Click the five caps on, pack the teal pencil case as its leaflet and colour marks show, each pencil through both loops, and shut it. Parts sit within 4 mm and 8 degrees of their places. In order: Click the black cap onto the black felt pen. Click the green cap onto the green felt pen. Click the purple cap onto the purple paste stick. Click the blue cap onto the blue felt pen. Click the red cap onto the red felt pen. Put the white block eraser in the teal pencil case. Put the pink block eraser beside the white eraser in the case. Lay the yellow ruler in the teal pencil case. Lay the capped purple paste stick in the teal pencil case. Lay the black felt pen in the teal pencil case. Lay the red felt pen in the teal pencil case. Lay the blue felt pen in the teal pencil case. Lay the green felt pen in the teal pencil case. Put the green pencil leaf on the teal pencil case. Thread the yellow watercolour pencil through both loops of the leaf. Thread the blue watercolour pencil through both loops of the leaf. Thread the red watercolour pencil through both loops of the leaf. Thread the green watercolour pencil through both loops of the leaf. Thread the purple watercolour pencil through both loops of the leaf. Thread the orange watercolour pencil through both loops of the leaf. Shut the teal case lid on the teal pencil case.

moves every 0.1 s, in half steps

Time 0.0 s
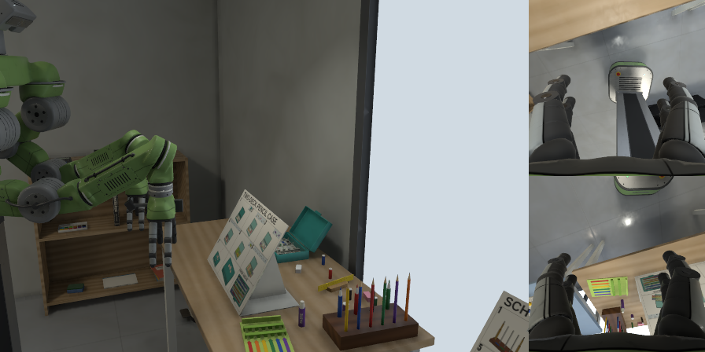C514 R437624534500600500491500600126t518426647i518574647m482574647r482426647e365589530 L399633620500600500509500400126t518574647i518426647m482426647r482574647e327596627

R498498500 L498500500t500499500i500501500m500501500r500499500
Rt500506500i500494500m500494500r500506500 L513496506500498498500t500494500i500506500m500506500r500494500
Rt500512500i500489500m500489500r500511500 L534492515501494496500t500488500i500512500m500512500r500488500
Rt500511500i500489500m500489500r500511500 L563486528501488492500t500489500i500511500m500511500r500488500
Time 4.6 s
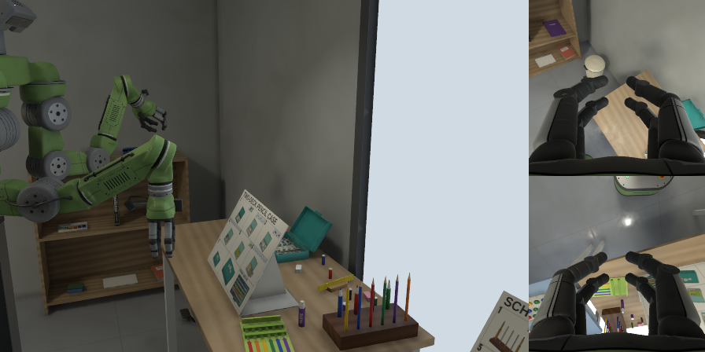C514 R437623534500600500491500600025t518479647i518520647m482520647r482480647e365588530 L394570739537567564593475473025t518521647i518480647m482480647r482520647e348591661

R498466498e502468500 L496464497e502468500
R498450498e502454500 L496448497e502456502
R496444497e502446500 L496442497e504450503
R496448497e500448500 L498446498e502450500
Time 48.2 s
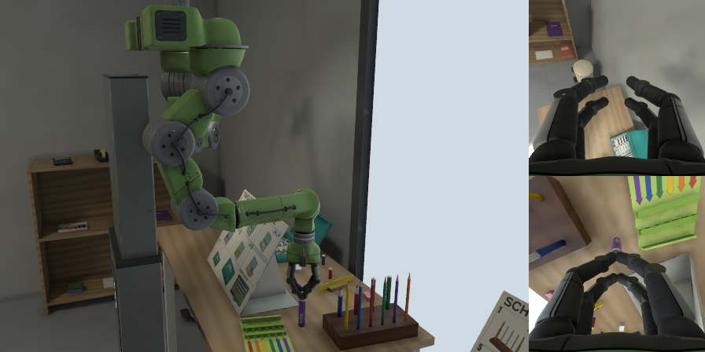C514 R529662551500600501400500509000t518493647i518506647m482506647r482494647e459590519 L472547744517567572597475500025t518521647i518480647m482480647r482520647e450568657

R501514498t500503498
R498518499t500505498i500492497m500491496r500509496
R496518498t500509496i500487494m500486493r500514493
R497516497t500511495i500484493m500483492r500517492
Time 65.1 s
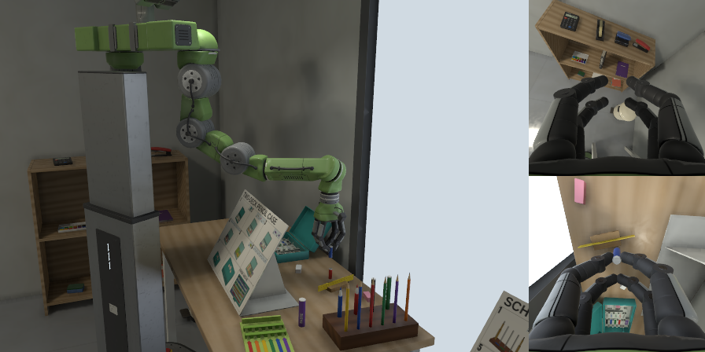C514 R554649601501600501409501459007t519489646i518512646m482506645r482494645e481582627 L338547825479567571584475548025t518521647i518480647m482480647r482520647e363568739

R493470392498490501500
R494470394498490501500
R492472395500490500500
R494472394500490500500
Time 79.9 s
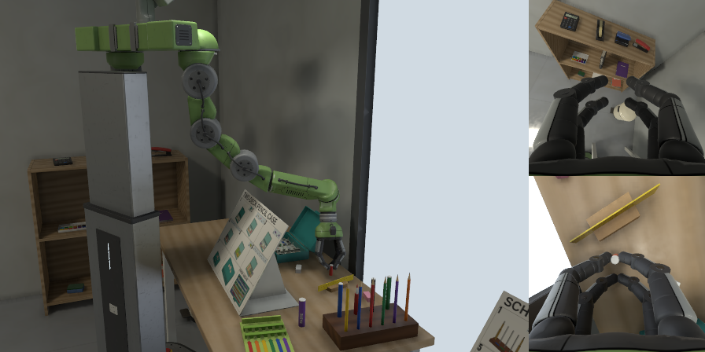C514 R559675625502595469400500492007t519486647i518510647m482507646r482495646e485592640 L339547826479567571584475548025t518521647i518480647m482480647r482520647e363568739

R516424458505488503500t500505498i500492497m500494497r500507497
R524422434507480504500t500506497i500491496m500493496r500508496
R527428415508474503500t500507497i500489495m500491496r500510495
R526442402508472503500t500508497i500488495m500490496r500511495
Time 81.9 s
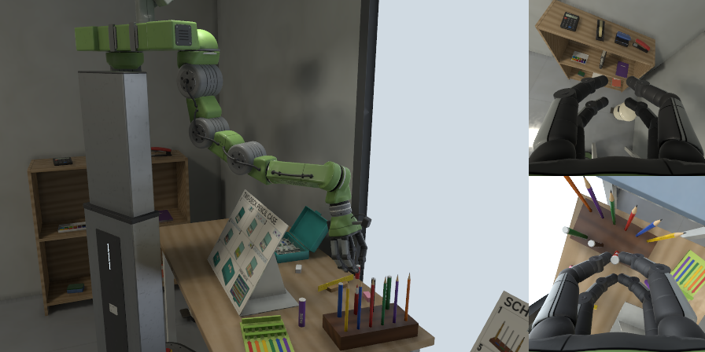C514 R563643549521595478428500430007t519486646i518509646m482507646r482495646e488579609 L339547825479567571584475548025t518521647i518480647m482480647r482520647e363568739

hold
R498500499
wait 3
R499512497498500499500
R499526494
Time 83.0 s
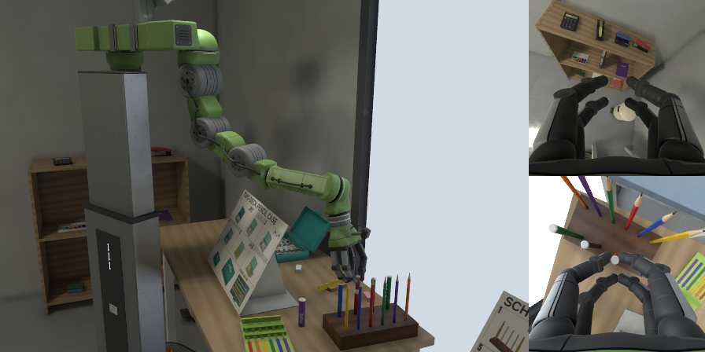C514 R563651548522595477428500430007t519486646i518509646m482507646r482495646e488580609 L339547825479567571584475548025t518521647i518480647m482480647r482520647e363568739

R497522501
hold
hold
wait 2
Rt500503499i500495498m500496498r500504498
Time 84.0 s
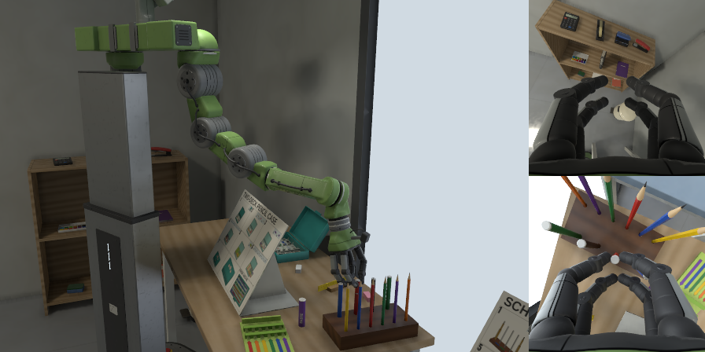C514 R563653548522595477428500430010t519485646i518511647m482509646r482493646e489581609 L339547825479567571584475548025t518521647i518480647m482480647r482520647e363568739

Rt500498500i500502500m500503500r500497500
Rt500495500i500507500m500507500r500493500
Rt500496500m500508500r500490500
Rt500499500m500507501
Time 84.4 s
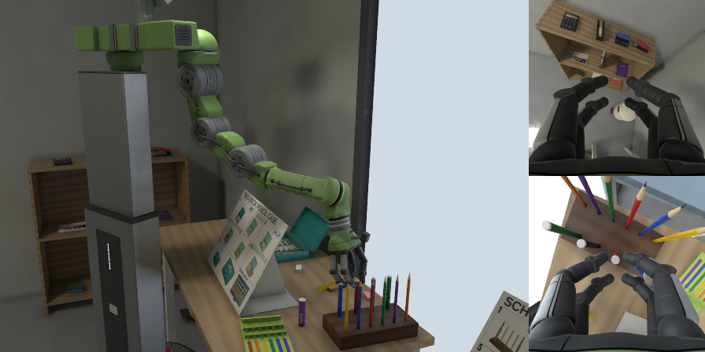C514 R563653548522595477428500430021t519480647i518517647m482515646r482486646e489581609 L339547825479567571584475548025t518521647i518480647m482480647r482520647e363568739

Rr500494501
hold
hold
R499486502t500505500i500495500m500495500r500505500
R498474503
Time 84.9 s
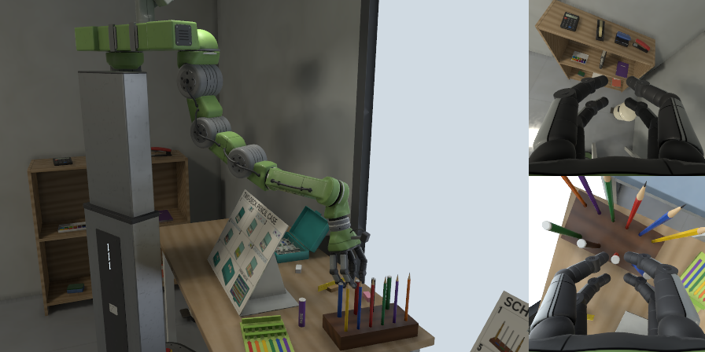C514 R563653548522595477428500430019t519482646i518517647m482517647r482483647e488581609 L339547825479567571584475548025t518521647i518480647m482480647r482520647e363568739

R498470503t500505500i500495500m500494500r500506500
R496476502502500501500t500505500i500494500m500494500r500506500
R497484501506500506500t500505500i500494500m500495500r500506500
R499492497509500511500t500505500i500494500m500494500r500506500
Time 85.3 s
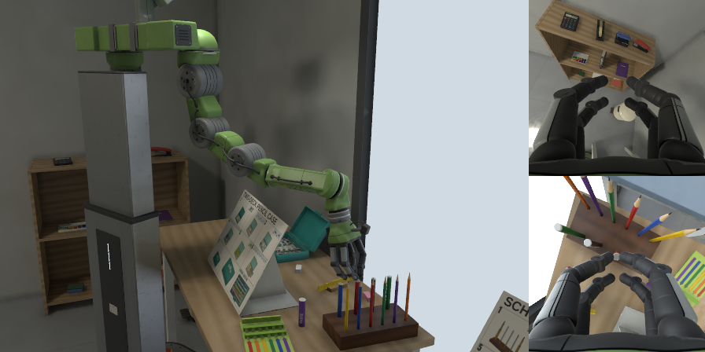C514 R563648549521595479428500430005t519489647i518510647m482510647r482490647e489580609 L338547826479567571584475548025t518521647i518480647m482480647r482520647e363568739

R502496497518500517500t500505500i500494500m500494500r500506500
R502496497523500520500t500505500
R502496497523500523500t500503499i500495498m500495498r500506498
R501496496520500520500t500507497i500489495m500489495r500512495
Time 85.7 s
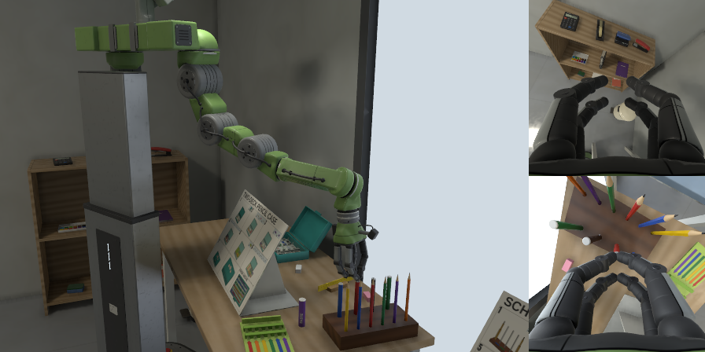C514 R563648549508599492428500430000t519494647i518507648m482507648r482494648e498570600 L339547825479567571584475548025t518521647i518480647m482480647r482520647e363568739

R499494497516500515500t500504498i500492497m500492497r500508497
R498496499511500509500r500507497e529468474
R497498501
R496506502502500501500
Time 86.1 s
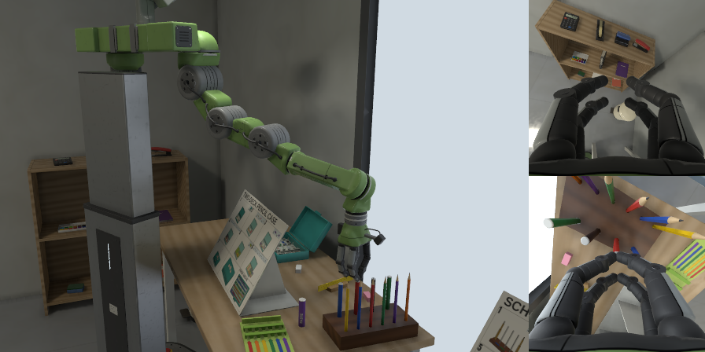C514 R563648549500600500428500430000t519494647i518506647m482506648r482494647e505563595 L339547825479567571584475548025t518521647i518480647m482480647r482520647e363568739

R497512501i500494497m500493497
R497518501r500506497
Rt500504498m500494497e500516500 Le501500498
Rt500505497i500493497m500491495r500509495
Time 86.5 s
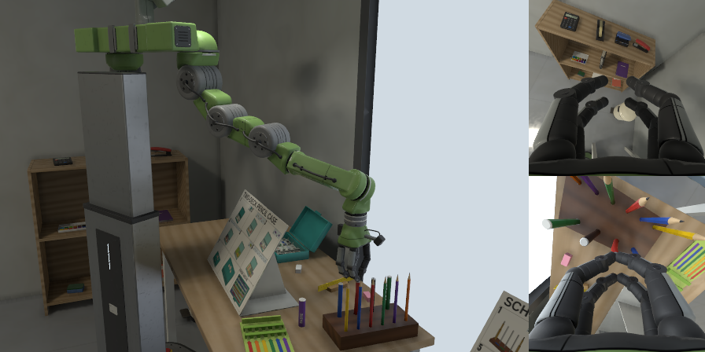C514 R563648548500600499428500430000t519493647i518505646m482506647r482494647e506563594 L338547826479567571584475548025t518521647i518480647m482480647r482520647e363568739

Rt500509496i500487495m500486493r500514493
Rt500511495i500485493m500483491r500517491
R497514505t500512495i500484493m500483492r500517492
hold
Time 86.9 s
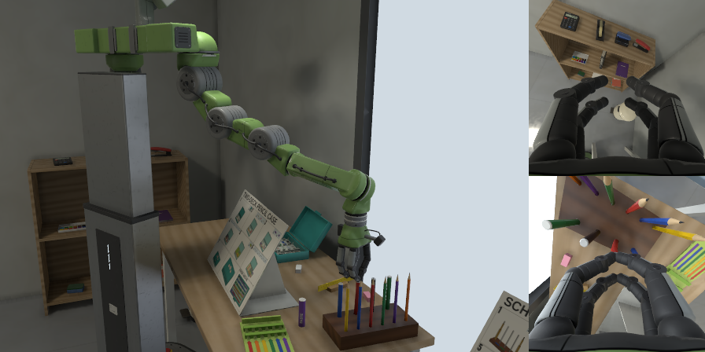C514 R563648548501600499428500430000t519493646i518505646m482505647r482495647e505564594 L338547826479567571584475548025t518521647i518480647m482480647r482520647e363568739

R495514504
Rt500509496i500489495m500487494r500513494
Rt500507498i500491497m500490496r500510496
R497514505
R498514506t500507497
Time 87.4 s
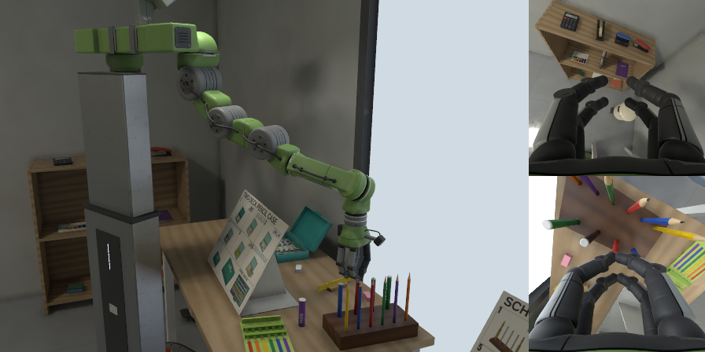C514 R563648548501600499428500430000t519493647i518504646m482506647r482494647e505564594 L338547826479567571584475548025t518521647i518480647m482480647r482520647e363568739

R500514507t500508497m500489495r500512495
Rt500509496i500489496m500487494r500513494
R498514506i500488495m500486493r500514493
Rt500508497i500490497m500489495r500512495
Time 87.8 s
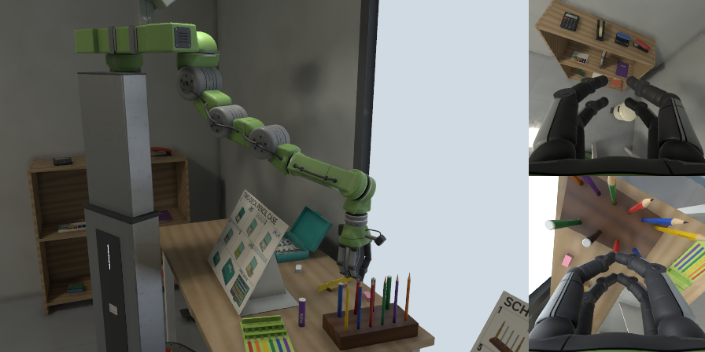C514 R564648549501600499428500430000t519493647i518504646m482506647r482495647e506564594 L338547826479567571584475548025t518521647i518480647m482480647r482520647e363568739

Rt500507497i500491497r500511495
hold
hold
R495498504t500509496i500489496m500487494r500513494
R495484504t500510495i500488495m500486493r500514493
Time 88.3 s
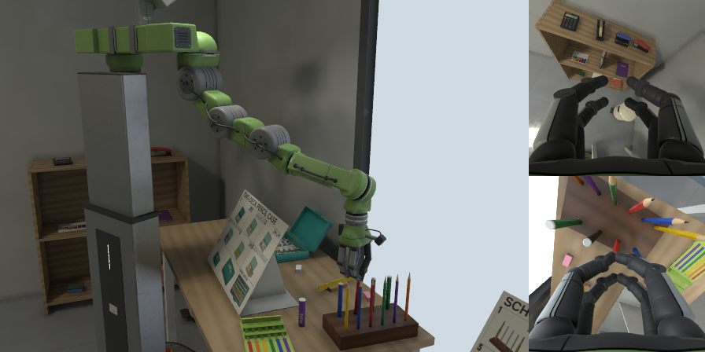C514 R564648549500600499428500430000t519493647i518505646m482506647r482494647e506564595 L338547826479567571584475548025t518521647i518480647m482480647r482520647e363568739

R499472502t500511495i500486493m500485492r500515492
R500466500t500511495i500484493m500483492r500517492
R496476502i500484492r500517492
hold
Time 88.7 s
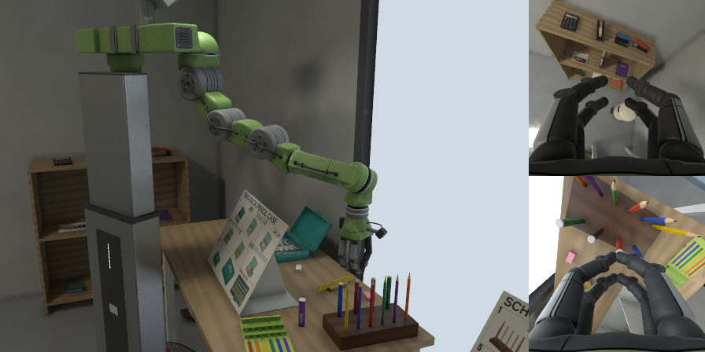C514 R564643549500600500428500430000t519494647i518505647m482505647r482495647e504564596 L339546825479567571584476548025t518521647i518480647m482480647r482520647e363568739

hold
hold
Rt500505498i500493497m500492497r500508497
Rt500503498i500495498m500494497r500506497
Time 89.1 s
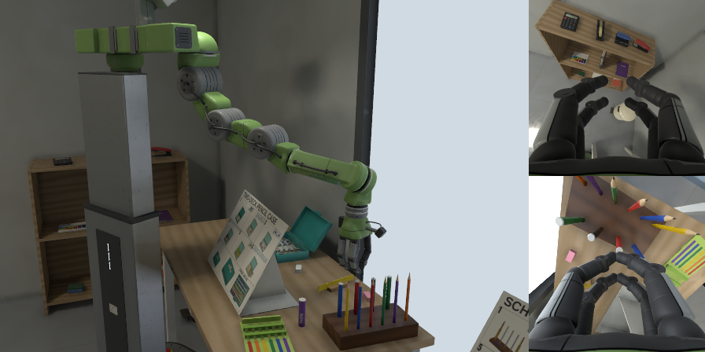C514 R564643550500600500428500430000t519494647i518505647m482506647r482495647e504563596 L339547825479567571584475548025t518521647i518480647m482480647r482520647e363568739

R497498501500502500500t500503498i500496498m500495497r500505497
R498494506498508496500t500495500i500504500m500503499r500497499
R499492512496516492500t500481500i500520500m500519500r500481500
R501490520494524491500t500474500i500529500m500529500r500471500
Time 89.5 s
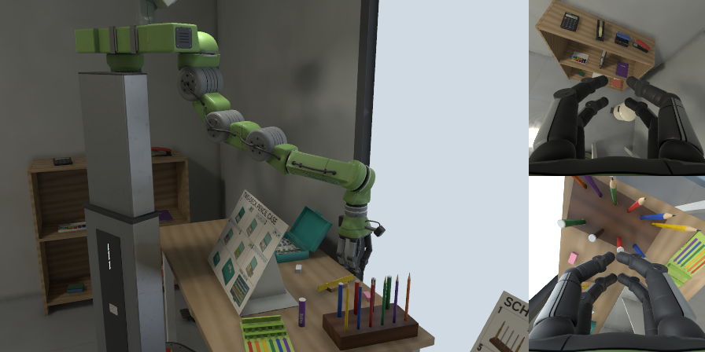C514 R564643550502600499425501434007t519486647i518510647m482511647r482490647e502566598 L339546825479567571584475548025t518521647i518480647m482480647r482520647e363568739

R502486526493532488500t500477500i500526500m500526500r500474500
R505484529493534486500t500488499
R502484530496536485500m500506499
R502484530496536485500r500498500
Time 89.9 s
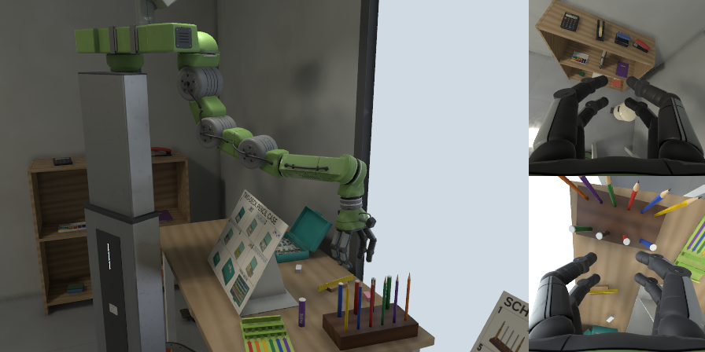C514 R565640556510599492412506453055t519464646i518535647m482536647r482464647e496574605 L339547825479567571584475548025t518521647i518480647m482480647r482520647e363568739

R502486530498536484500
R502488533500536486500t500501501i500499500m500499501r500501500
R501488534500536486500m500499501
R500490536502536487500t500501500m500499500
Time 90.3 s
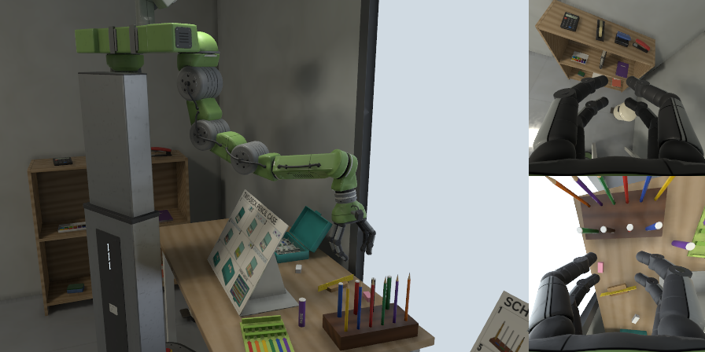C514 R566637562518598488404515477054t519465647i518535647m482535647r482464647e490580612 L339547825479567571584475548025t518521647i518480647m482480647r482520647e363568739

R500492536504536486500
R498494539506536487500
R497498541508536488500
R494500542508536491500
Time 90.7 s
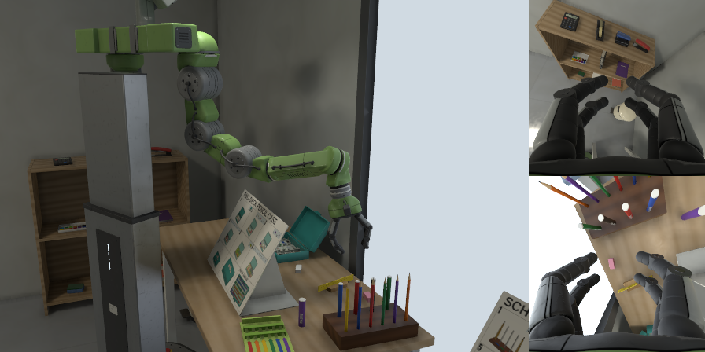C514 R566636570524596485403524503054t519465646i518535647m482535647r482465647e485584618 L339547825479567571584475548025t518521647i518480647m482480647r482520647e363568739

R493502543510536492500
R492506545512538493500
R491510547513538494500
R488512547512536496500
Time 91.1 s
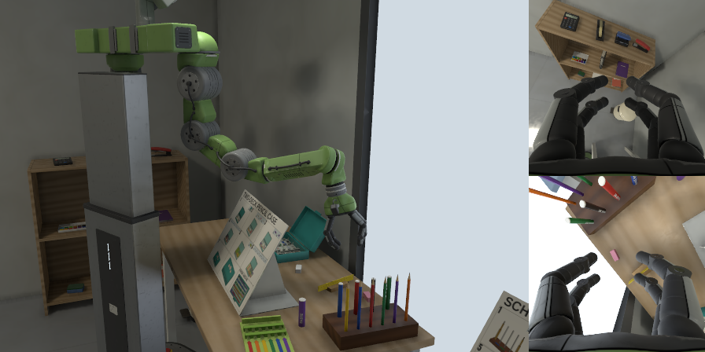C514 R565637580525596486409528531054t519465646i518535647m482535646r482465647e481587623 L339547826479567571584475548025t518521647i518480647m482480647r482520647e363568739

R485514548514536497500
R482518548514536500500
R481522550515536503500
R480524552516536506500
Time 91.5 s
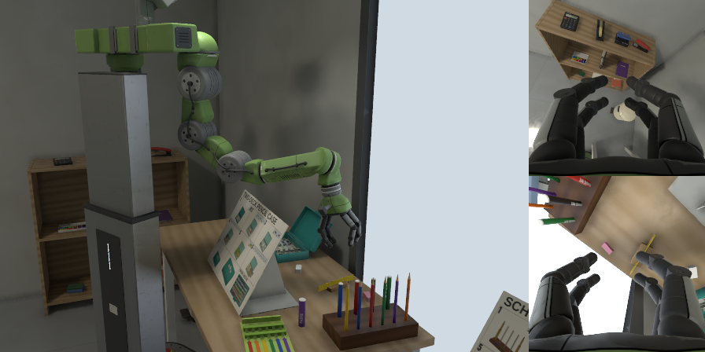C514 R562640590522597489420524555054t519465646i518535647m482535646r482465647e478590627 L339547826479567571584475548025t518521647i518480647m482480647r482520647e363568739

R477526552516534508500
R475528548515534510500
R474530550514534512500
R471530551512534515500
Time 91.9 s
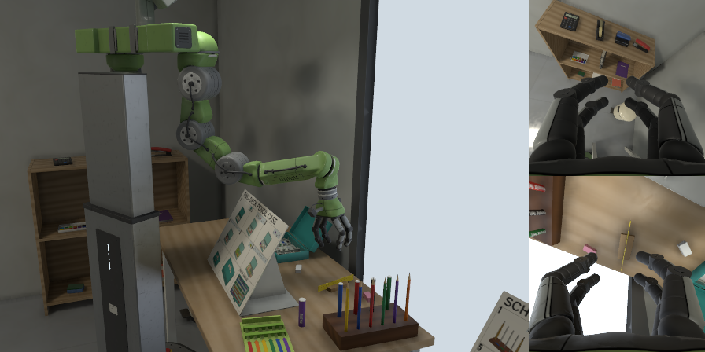C514 R557646601514599495436513575054t519465646i518535647m482535646r482465647e476591629 L339547826479567571584475548025t518521647i518480647m482480647r482520647e363568739

R471530551511534517500
R471532548511534517500
R469532547509534518500
R466532547507532519500
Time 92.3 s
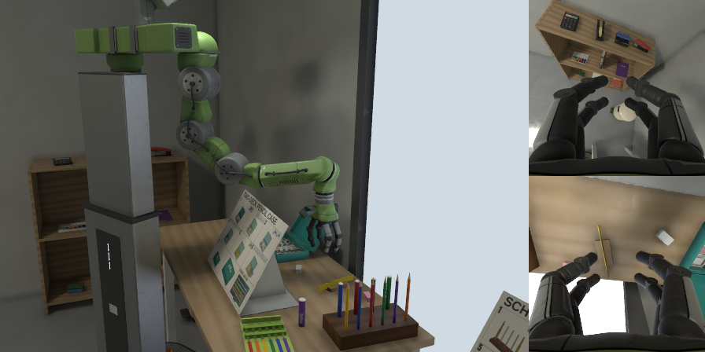C514 R551653611501600500455501589054t519465646i518535647m482535646r482465647e476593631 L339547826479567571584475548025t518521647i518480647m482480647r482520647e363568739

R466532547506532521500
R465532546504532522500
R465530542503532524500
R465530542501530524500
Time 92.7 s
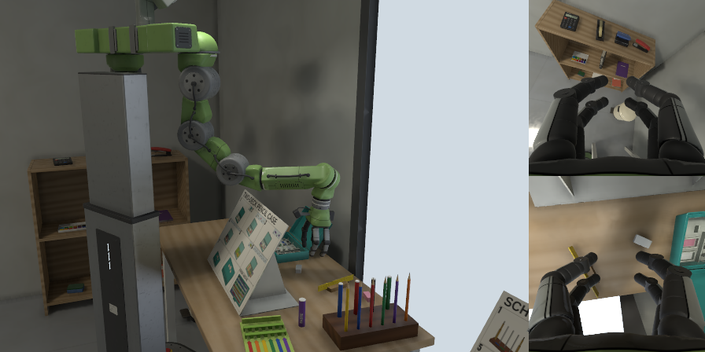C514 R543660621486599503477493597054t519465646i518535647m482535646r482465647e476593633 L338547826479567571584475548025t518521647i518480647m482480647r482520647e363568739

R465530542499530523500
R465528542496530524500
R465526539495530526500
R467524536493528524500
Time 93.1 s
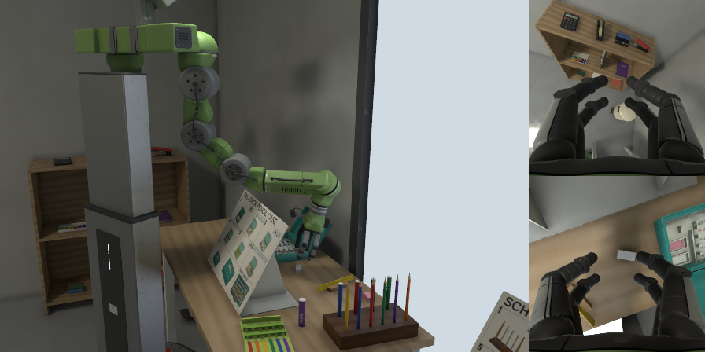C514 R536665630470595506500494600054t519465646i518535647m482535646r482465647e479594635 L338547826479567571584475548025t518521647i518480647m482480647r482520647e363568739

R468522534493524522500
R475516527493518517500
R482512517497512512500
R491506506498508506500
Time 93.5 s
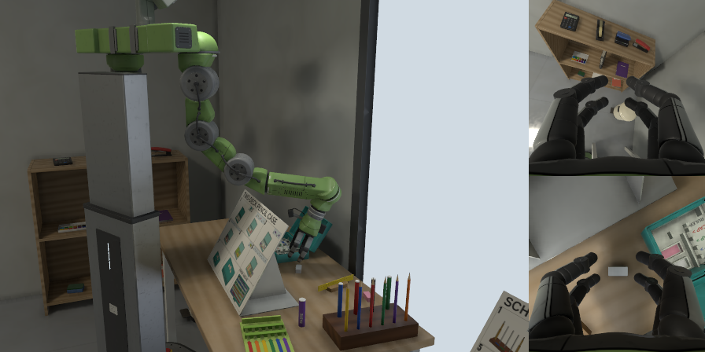C514 R530669636459591506514500599054t519465646i518535647m482535646r482465647e481594636 L339547826479567571584475548025t518521647i518480647m482480647r482520647e363568739

hold
hold
hold
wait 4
Re506484499
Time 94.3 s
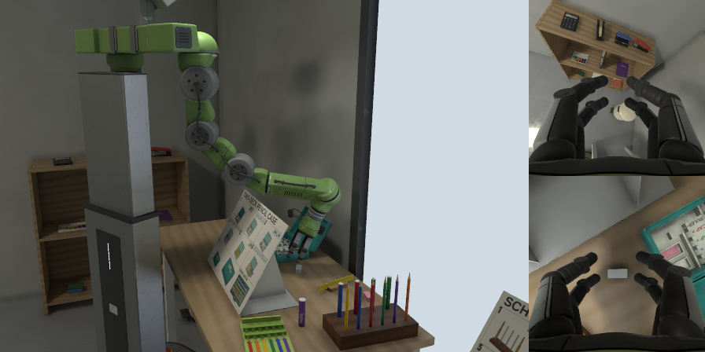C514 R530669636458591507516500599054t519465646i518535647m482535646r482465647e482594636 L339547826479567571584475548025t518521647i518480647m482480647r482520647e363568739

hold
hold
hold
hold
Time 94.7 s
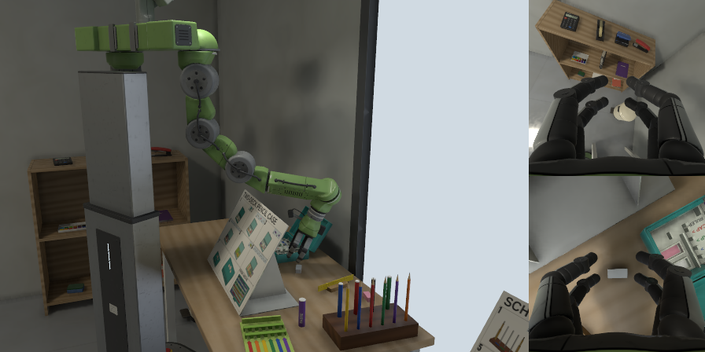C514 R530670636458591507516500599054t519465646i518535647m482535646r482465647e482592636 L338547826479567571584475548025t518521647i518480647m482480647r482520647e363568738

hold
hold
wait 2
R497524501
R497550501
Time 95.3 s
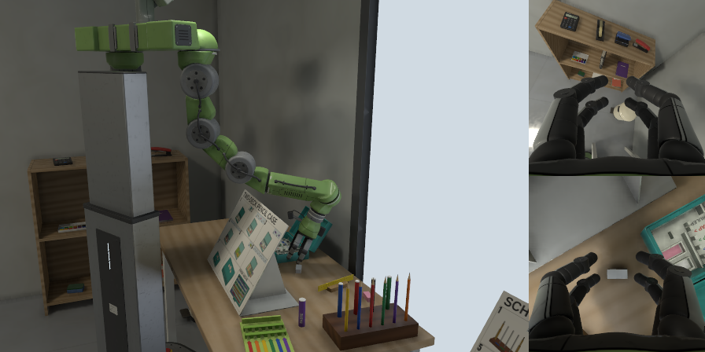C514 R530673636458590507516500599054t519465646i518535647m482535646r482465647e482592636 L338547826479567571584475548025t518521647i518480647m482480647r482520647e363568738

R497558501
R500546500501500498500
R498526499
hold
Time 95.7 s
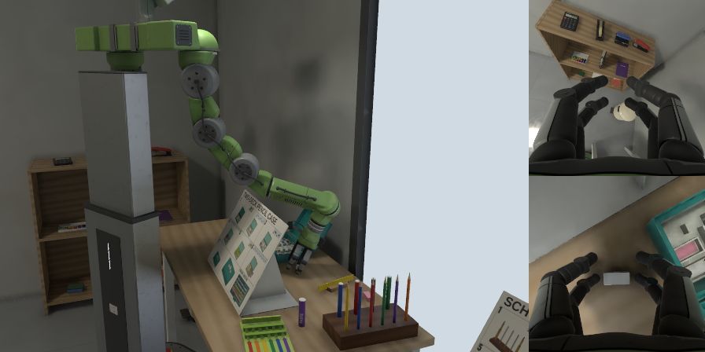C514 R530681636458590507516500599054t519465646i518535647m482535646r482465647e485594636 L339547826479567571584475548025t518521647i518480647m482480647r482520647e363568738

hold
hold
hold
R501500498
